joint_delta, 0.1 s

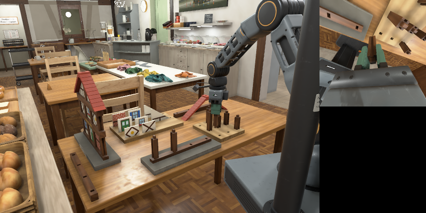R joints -12 26 107 0 47 -45, 494 90 156, 1 0 -100, 84 -55 1, 20. Torso joints 463. Base. Camera -402 496 521, 93 -16 -33, -18 -98 -4

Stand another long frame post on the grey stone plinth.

R449491515503496401480 B500500500
